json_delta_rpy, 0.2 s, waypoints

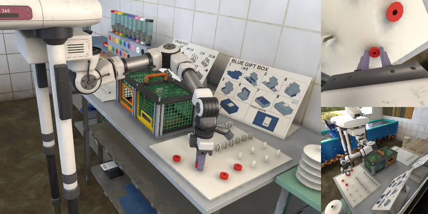R 514 -389 824, 0 0 -100, -51 -86 0, 29. Base. Camera -86 -980 1405, 52 75 -41, 83 -55 6

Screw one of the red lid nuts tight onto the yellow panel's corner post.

{"arm": {"position": {"x": 0.0, "y": -0.1, "z": 0.0}, "grip": 0.00}}
